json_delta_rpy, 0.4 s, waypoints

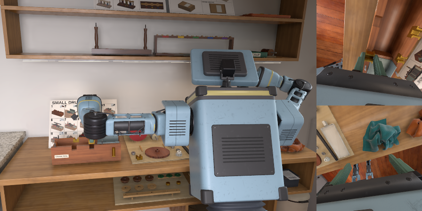R 381 -204 280, 0 0 -100, 0 -100 0, 110. L 303 642 134, 0 0 -100, 99 11 0, 25. Base. Camera -1065 449 654, 96 -11 -24, -11 -99 2

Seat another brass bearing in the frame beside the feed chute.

{"right": {"position": {"x": 0.0, "y": -0.1, "z": -0.1}}, "left": {"position": {"x": -0.1, "y": 0.0, "z": -3.0}, "rotation": {"roll": 0.0, "pitch": 0.0, "yaw": -0.5}, "grip": 0.00}, "base": {"forward": -0.2, "left": 0.2, "turn_left": 0.0}}
